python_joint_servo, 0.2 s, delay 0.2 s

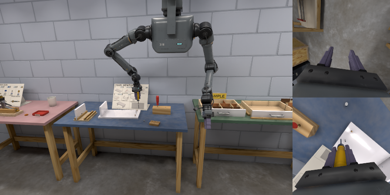R joints -21 71 -96 111 34 -34 -161, -106 -348 191, 2 4 -100, 79 -62 -1, 27. L joints -29 16 -10 95 4 -35 112, 317 284 132, 50 4 -86, -86 -9 -50, 50. Torso joints 759. Base. Camera 1477 96 748, -92 -21 -32, -21 98 -4
right.servo_j([-0.371, 1.238, -1.672, 1.937, 0.591, -0.587, -2.815])
right.gripper.move(0.027)
left.servo_j([-0.508, 0.272, -0.175, 1.657, 0.064, -0.613, 1.948])
left.gripper.move(0.050)
torso.move(0.759)
base.move(0.000, 0.000, 0.000)

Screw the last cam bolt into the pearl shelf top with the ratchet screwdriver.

right.servo_j([-0.349, 1.267, -1.667, 1.913, 0.537, -0.589, -2.851])
right.gripper.move(0.000)
